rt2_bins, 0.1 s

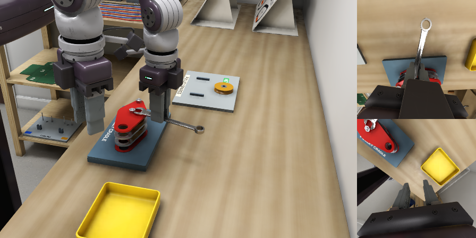R 411 -209 163, -1 1 -100, 85 -52 -1, 36. L 470 -16 84, 0 0 -100, -15 -99 0, 13. Base. Camera 725 -704 517, -25 82 -52, 95 32 4

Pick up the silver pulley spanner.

0 128 128 128 128 128 128 158 126 127 128 128 128 128 255 128 128 128
